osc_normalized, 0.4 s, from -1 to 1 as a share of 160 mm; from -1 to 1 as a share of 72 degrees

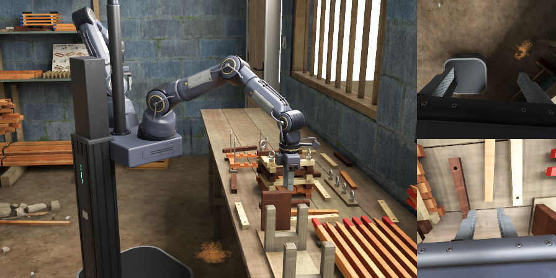R 167 -769 105, 0 0 -100, -58 -81 0, 36. L 241 468 282, 1 0 -100, 99 -11 1, 110. Base. Camera -977 -1694 670, 63 73 -27, 76 -65 -1

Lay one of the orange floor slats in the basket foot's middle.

[0.100, -0.100, 0.090, 0.001, 0.001, -0.032, 0.35, -0.001, 0.003, -0.001, 0.000, 0.000, 0.000, -1.00, 0.000, 0.000, 0.000]
